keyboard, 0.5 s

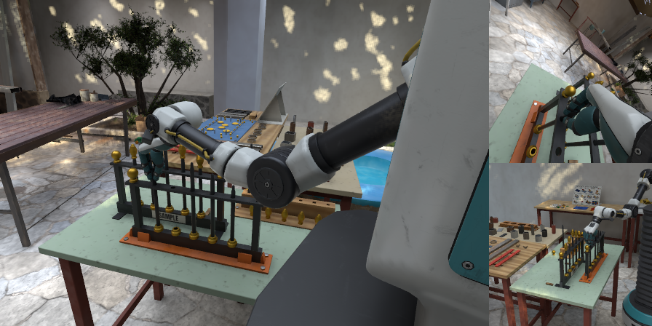R -251 347 739, -5 99 9, -87 -9 49, 3, tips 14 37 124, 21 54 126, 4 55 125, -13 48 121, -28 50 109. Base. Camera 585, 1 38 93, 100 -4 0

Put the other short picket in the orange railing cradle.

> f12 x3
